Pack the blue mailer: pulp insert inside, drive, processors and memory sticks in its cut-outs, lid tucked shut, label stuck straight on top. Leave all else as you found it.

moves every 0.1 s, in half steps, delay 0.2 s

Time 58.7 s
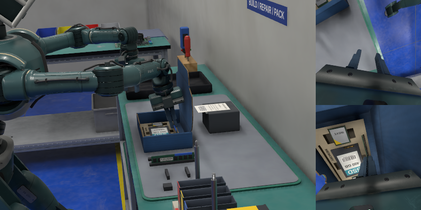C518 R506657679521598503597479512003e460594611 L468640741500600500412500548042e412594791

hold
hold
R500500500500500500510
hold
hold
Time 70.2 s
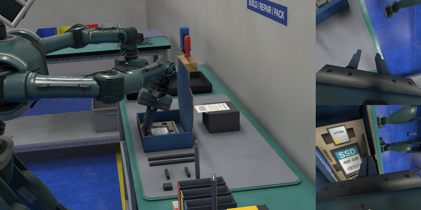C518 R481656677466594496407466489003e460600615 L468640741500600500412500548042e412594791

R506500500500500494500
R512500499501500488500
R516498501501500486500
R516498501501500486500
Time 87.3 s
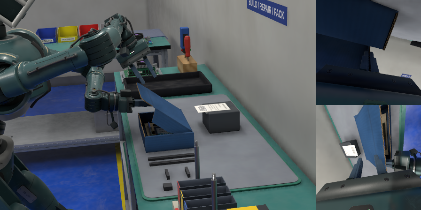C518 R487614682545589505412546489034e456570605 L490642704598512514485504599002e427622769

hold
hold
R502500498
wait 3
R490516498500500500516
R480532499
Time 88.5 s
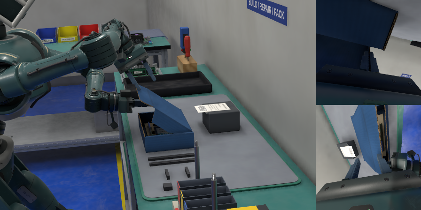C518 R484620682546589505412546489049e456572604 L490642704598511514485504599002e427622769

R518550503e506522502
R528544503
R532530502
R532520502
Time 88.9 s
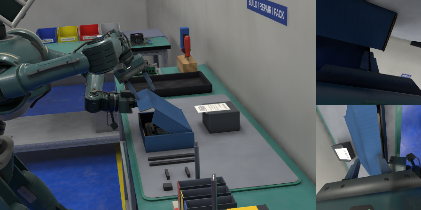C518 R485629682545589505411545489051e457576604 L490642704598512514485504599002e427622769

R524510503
hold
hold
hold
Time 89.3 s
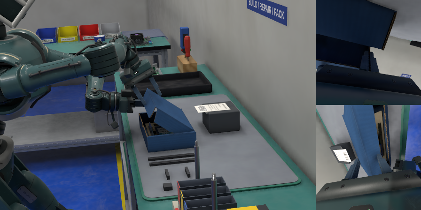C518 R489632682545589505411545489051e458578605 L491642704598513515484503599002e427622769

R508504502502498498474
R512506501502496498500
R514502501 L496500496498502498500
hold
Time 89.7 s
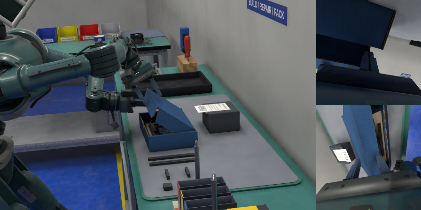C518 R490633683544589506411545487038e458578604 L491642705598513516483503599002e427622769

R506498502500500498500
hold
hold
hold
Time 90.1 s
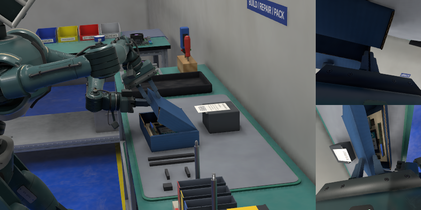C518 R490632683545589506412545487027e458578604 L491642704598513516483503599002e427622769

L488500495498504498510
L478498495
L460498494500506500500e494498508
R502504500502500498500 L448498501504506504500
R496512498504500490500 L451496520505512514500
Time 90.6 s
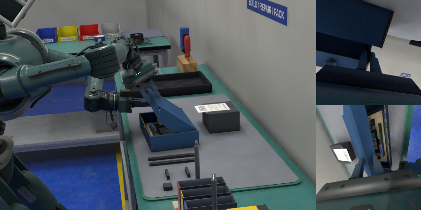C518 R491632683545589506412545487027e458578605 L488641704598512515484503599012e427622769

R490522496503502480500 L462494542503518522500
R488534497505502472500 L481488553499518526500
R486540497506500468500 L495486554499518528500e438432577
R488542495506500466500 L506484550499516530500e439428567
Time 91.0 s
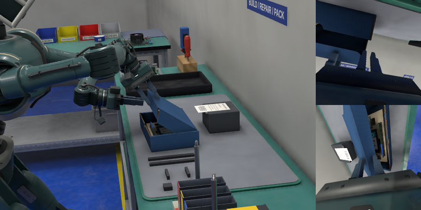C518 R489635683554584508417554488027e458580603 L478640709597523506494499600012e418616782

R490542496506500468500 L508484546499514530500e442434553
R492534496505500474500 L508484534499512524500
R494526498503500480500 L505488524501508516500
R498514498 L503494514500504508500
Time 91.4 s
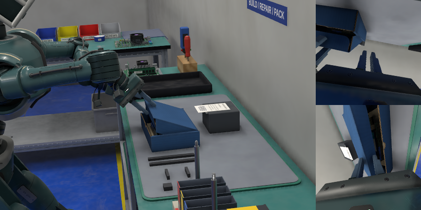C518 R487643682572568512432573491027e459584605 L479637719590542495506500600012e406602794

hold
hold
hold
R498502500498500510506
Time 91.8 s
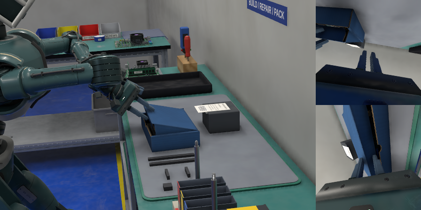C518 R486645682577563512437577491027e459586605 L479635722588547492509500600012e404600795

R496502500495500520500e498484498
R498500500493498528500
R498502500494498532500
R496502500494500534500
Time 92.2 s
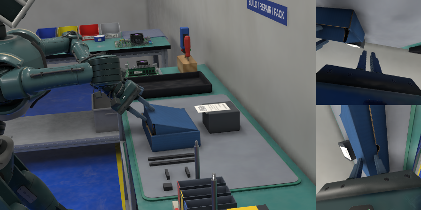C518 R485645682570571511430571489034e459584605 L479635721588547492509500600012e404600795

R496502500494500536500
R496504500494500536500
R496506498494500536500
R496510498494500536500
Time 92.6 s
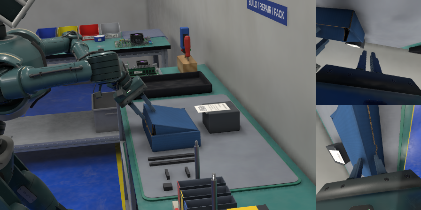C518 R485645682550586508415551486034e459583604 L479635721588547492509500600012e404601795

R496510500494500536500
R498512500494500536500
R498512500494500536500
R498512500494500536500
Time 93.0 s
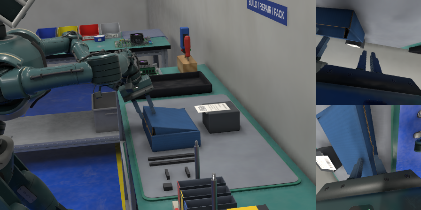C518 R484646682526596504405527485033e459585606 L479635721588547492509500600012e404601795

R498512500494500536500
R500514500494500534500
R500512500494500532500e499514530
R500514500495500526500
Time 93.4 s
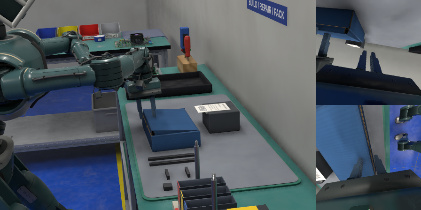C518 R484648682500600500401500484033e460590611 L479635721588547492509500600012e404601795

R500514500497500518500
R500512500
hold
hold
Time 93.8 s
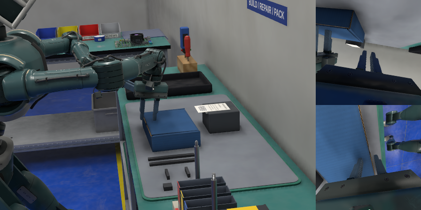C518 R484650682483599498403483485033e460592615 L479635721588547492509500600012e404601795

R502480500 L516502491492494500523
R502454498 L531502478482488499500
R502444496 L546504466474484497500
R499454488 L554504459470482497500e556520459
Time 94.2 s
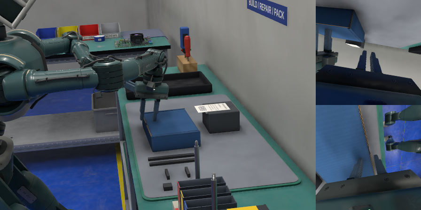C518 R484647682483599498403483484033e460590615 L481636720588547493506504600020e408602793

R496470468 L562504455468480498500e560520453
R495482442 L564502453468480498500
R494492416 L560504453468482498500
R493494398e487494405 L556502455468482498500
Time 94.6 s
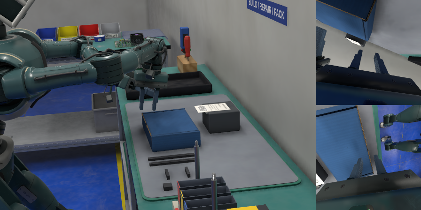C518 R483639677484599497403483484033e459586608 L493636712590544495493526596035e420607783

R491498390e481494403 L548502460468482498500
R493500388e473500401 L544500462470480497500
R495502388e467502405 L538502468470480497500
R495504388498500502500 L535502472468482498500
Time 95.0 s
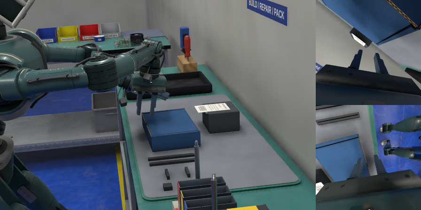C518 R482638656484599498403484485033e455585587 L505637703591542497481548586035e428613773

R497504390 L529502477468482498500
R499506396 L525502479468480498500
R500504414 L521502483468480498500e511520469
R497504438 L519502485468482498500e509516474
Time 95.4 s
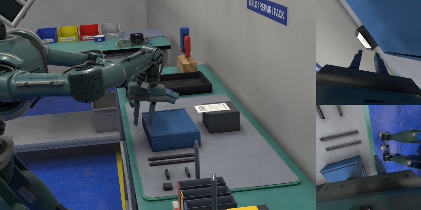C518 R481638632483599497403483485033e447587570 L512637697591541500471566569035e431619764

R498502468 L517502489470482497500
R499500488 L515502489470480497500
L514502491468480498500
L512502491468482498500
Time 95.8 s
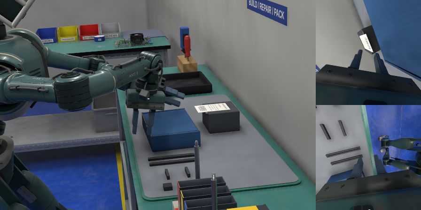C518 R480639621483599497403483485033e443588564 L516638694592540504463580547035e433623758

L510504492468482498500
L510504492468480498500
L510502494470480497500
L510502494470482497500e494532468
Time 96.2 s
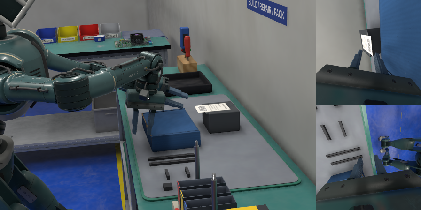C518 R480639621483598497403483485033e443587564 L518638692591540507460589521035e433629753

L508502496476486499500e491534470
L504504496482490499500e491528476
L502500498490494498500
hold
